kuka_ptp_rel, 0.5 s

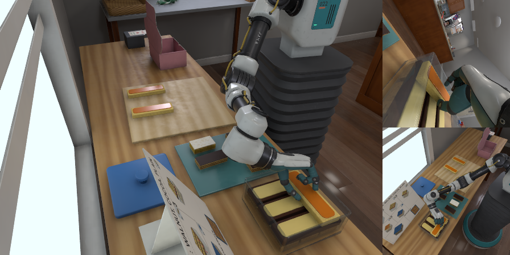R joints 33 30 71 89 -87 -108, 568 -273 82, 52 37 -77, -16 93 34, 23, tips 15 20 124, 15 71 125, 6 44 74, -10 40 66, -21 39 59. Torso joints 437. Base. Camera 978 -650 647, -79 14 -60, 18 98 -1

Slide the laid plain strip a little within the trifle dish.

PTP_REL {A1 -1.07, A2 -0.31, A3 1.83, A4 0.00, A5 0.88, A6 0.40}
GRIP(14.5)
SET_thumb({thumb_x 0.0, thumb_y 4.2, thumb_z 0.2})
SET_index({index_x 0.2, index_y -3.8, index_z 0.0})
SET_middle({middle_x 0.1, middle_y 0.0, middle_z -3.9})
SET_ring({ring_x 0.0, ring_y 0.4, ring_z -2.9})
SET_little({little_x -0.4, little_y 1.1, little_z -3.3})
